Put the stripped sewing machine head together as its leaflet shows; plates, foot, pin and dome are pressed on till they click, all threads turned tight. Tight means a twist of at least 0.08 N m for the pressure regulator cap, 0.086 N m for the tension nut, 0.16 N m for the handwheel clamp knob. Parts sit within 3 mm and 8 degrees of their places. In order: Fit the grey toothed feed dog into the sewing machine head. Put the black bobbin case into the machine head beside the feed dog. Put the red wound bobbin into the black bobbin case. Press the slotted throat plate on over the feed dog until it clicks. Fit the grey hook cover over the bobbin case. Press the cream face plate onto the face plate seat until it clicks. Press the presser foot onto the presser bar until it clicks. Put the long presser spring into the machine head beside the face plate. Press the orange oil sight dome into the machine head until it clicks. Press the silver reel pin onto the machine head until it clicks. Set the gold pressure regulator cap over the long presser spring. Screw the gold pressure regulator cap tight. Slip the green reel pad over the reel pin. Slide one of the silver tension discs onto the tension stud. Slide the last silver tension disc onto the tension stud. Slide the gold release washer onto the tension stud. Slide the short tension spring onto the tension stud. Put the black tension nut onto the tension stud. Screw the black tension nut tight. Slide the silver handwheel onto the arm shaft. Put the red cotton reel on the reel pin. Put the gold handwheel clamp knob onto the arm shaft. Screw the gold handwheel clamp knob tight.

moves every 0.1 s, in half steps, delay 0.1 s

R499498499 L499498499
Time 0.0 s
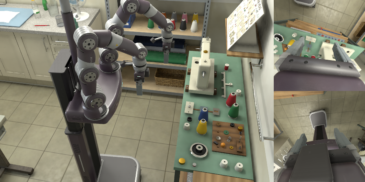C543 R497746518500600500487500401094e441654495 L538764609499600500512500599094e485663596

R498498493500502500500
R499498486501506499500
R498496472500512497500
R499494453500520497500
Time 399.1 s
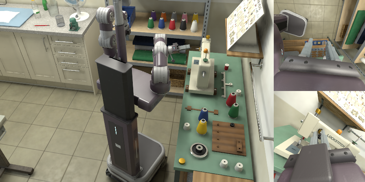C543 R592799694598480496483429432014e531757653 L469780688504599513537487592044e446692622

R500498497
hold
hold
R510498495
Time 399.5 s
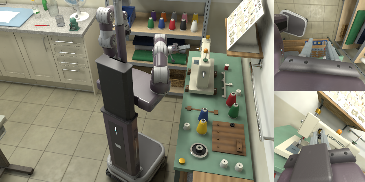C543 R592799694598480496483429432014e531757653 L469780688504599513537487592044e446692622

R521498492
R528498490
R528498490500498500500
R522500490
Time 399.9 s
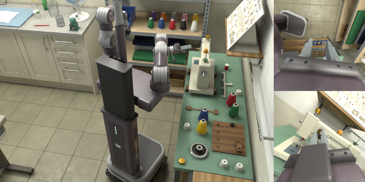C543 R595799693598480496483429432014e533757652 L469780688504599513537487592044e446692622

R514500494
R507498495
hold
hold
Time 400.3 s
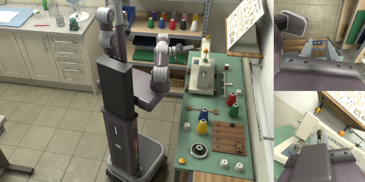C543 R599799692598480497483429432014e536756652 L469780688504599513537487592044e446692622

hold
hold
hold
hold
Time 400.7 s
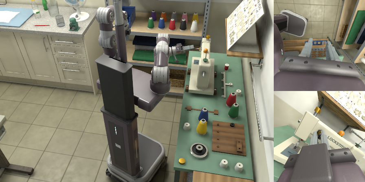C543 R599799692598480497483429432014e536756652 L469780688504599513537487592044e446692622

hold
R504498498
R507498498501500501500
R507500495
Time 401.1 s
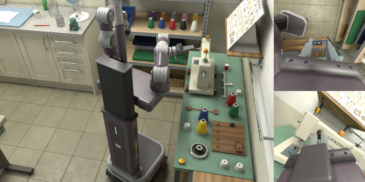C543 R600799692598480497483429432014e536756652 L469780688504599513537487592044e446692622

R507500495
hold
hold
R500498497
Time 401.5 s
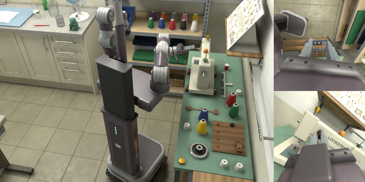C543 R601799691598481497484429432014e537756652 L469780688504599513537487592044e446692622

hold
hold
hold
R508498497
